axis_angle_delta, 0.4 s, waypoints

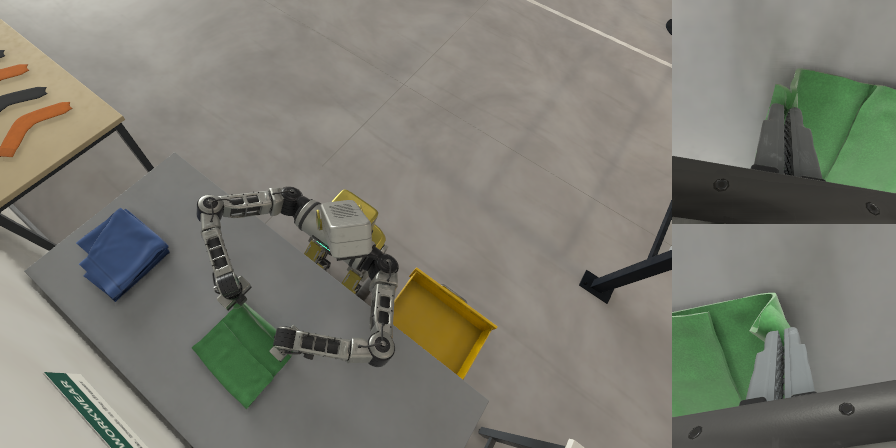R 444 -134 900, 2 0 -100, -100 5 -2, 4. L 458 115 898, 2 -1 -100, 100 -6 2, 3. Base. Camera 507 267 2217, -37 -21 -91, -61 79 6

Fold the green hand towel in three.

right position: 4.1 -0.1 2.0; rotation: 0.01 0.67 -0.74 1.5; gripper: 0.0
left position: 4.2 0.1 2.0; rotation: 0.29 0.77 -0.56 1.0; gripper: 0.0
base: 0.0 0.0 0.0
